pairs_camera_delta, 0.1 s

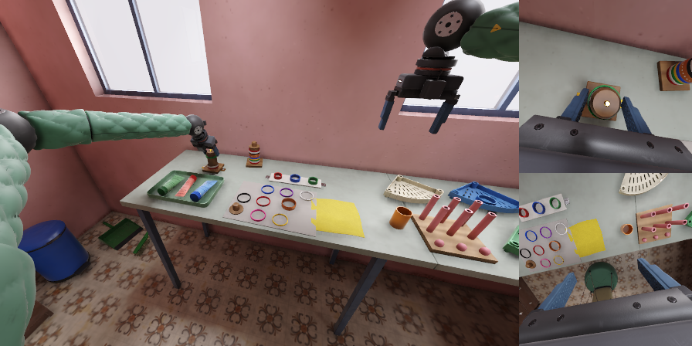R 389 -122 494, 0 84 54, 97 13 -21, 110. L -250 -104 980, 15 47 87, 96 15 -24, 59. Base. Camera 543, 0 -84 -55

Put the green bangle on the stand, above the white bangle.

R: position x=+0 y=+0 z=+0 rotation rx=+0.1 ry=+0.0 rz=+0.1 | L: position x=+0 y=+31 z=+20 rotation rx=+0.1 ry=+0.0 rz=+0.0 grip=-3 | base forward=+0 left=+0 turn_left=+0.0
